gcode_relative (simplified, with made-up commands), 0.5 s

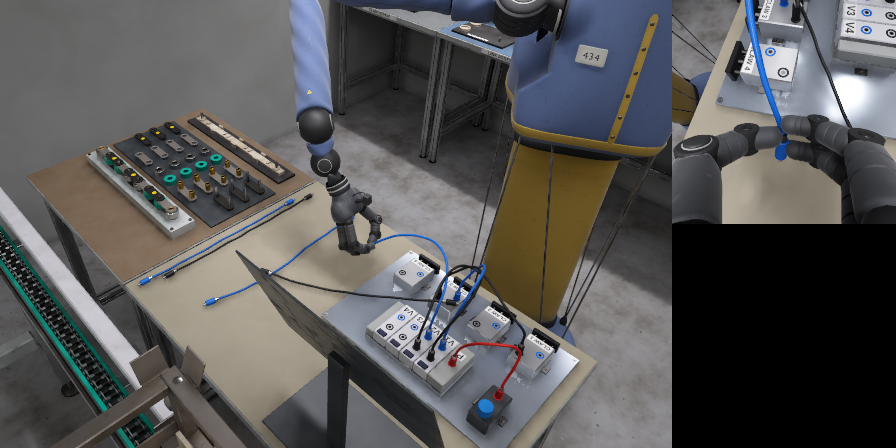R 464 -486 81, 15 54 -83, 94 -33 -5, 0, tips 0 -13 158, 15 6 158, -15 13 159. Base. Camera 1529 -247 1087, -73 -23 -65, -31 95 2

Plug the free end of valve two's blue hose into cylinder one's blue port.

G91 G1 X-4.5 Y50.6 Z35.6 A19.3 B-8.2 C-3.4 S0.0
